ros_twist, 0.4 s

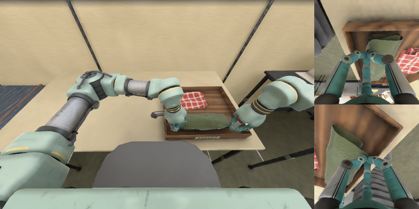R 340 -365 73, 0 11 -99, -100 0 0, 0, tips 0 -8 148, 4 6 147, -6 6 149. L 353 -104 70, 0 -26 -97, 87 48 -13, 0, tips 0 9 147, 7 -6 148, -2 -2 146. Base. Head 0 50. Camera 102 -3 532, 64 0 -77, 0 -100 0

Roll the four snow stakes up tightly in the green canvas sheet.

right_twist: {linear: {x: -0.002, y: 0.000, z: -0.012}, angular: {x: 0.00, y: 0.00, z: 0.00}}
right_gripper: {position: 0.031}
right_thumb: {thumb_x: 0.000, thumb_y: -0.082, thumb_z: 0.016}
right_index: {index_x: 0.078, index_y: 0.045, index_z: 0.024}
right_middle: {middle_x: -0.084, middle_y: 0.050, middle_z: 0.026}
left_twist: {linear: {x: -0.006, y: 0.000, z: -0.010}, angular: {x: 0.00, y: 0.00, z: 0.00}}
left_gripper: {position: 0.036}
left_thumb: {thumb_x: 0.000, thumb_y: 0.079, thumb_z: 0.016}
left_index: {index_x: 0.080, index_y: -0.046, index_z: 0.023}
left_middle: {middle_x: -0.085, middle_y: -0.050, middle_z: 0.024}
cmd_vel: {linear: {x: 0.000, y: 0.000}, angular: {z: 0.000}}
head: {pan: 0.00, tilt: 0.00}
